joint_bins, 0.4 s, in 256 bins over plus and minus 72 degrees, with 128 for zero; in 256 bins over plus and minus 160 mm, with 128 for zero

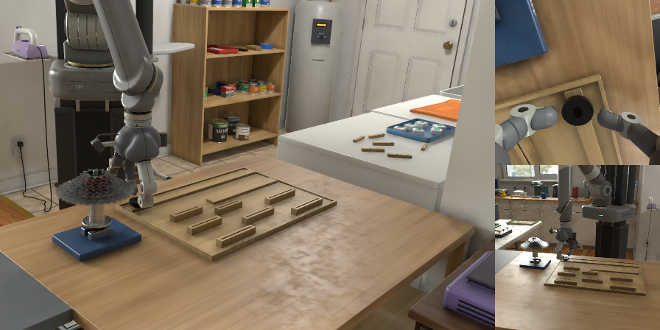R joints 10 38 25 124 -45 29 -155, 483 94 35, 0 0 -100, -98 -22 0, 47, tips 0 -36 158, 30 124 157, 0 34 160, -30 124 157. Torso joints 786. Base. Camera 1655 -3 529, -91 27 -32, 26 96 7

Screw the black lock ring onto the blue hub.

127 130 126 128 127 126 130 79 128 128 128 128 128 128 128 128 128 128 128 128 128 128 128 128
